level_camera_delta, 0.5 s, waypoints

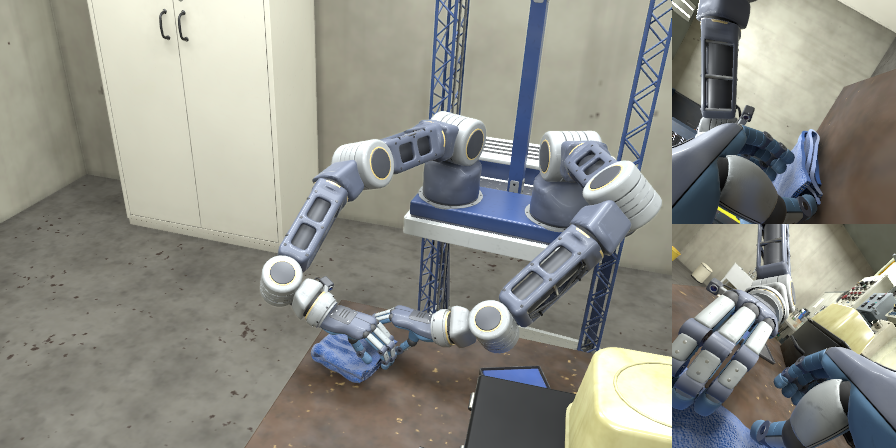R 66 746 889, 45 88 -16, 75 -47 -47, 37, tips 12 15 105, 17 63 105, 3 64 105, -11 64 102. L 82 771 962, -57 81 14, 71 57 -42, 35, tips 12 -16 104, 18 -63 105, 3 -64 105, -11 -64 102. Camera 1618, -1 48 88, 100 1 0

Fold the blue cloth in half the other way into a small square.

R470485519503501509500t501501500i500500500m500499500r499500499 L512487500500500500506t502507501i499500501m500500500
